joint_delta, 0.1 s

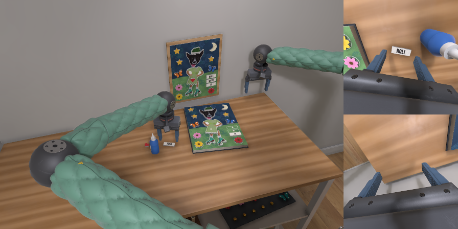R joints 96 39 -101 75 -84 84 -133, 949 -294 83, 0 0 -100, 20 98 0, 99. L joints 104 46 -114 101 97 -74 24, 799 247 43, 0 0 -100, 47 88 0, 67. Torso joints 554. Base. Camera 5 417 835, 76 -19 -63, -29 -96 -7

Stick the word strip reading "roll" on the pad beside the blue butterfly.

R501500500500500501500500 L499501496499499505517500 T498 B500500500
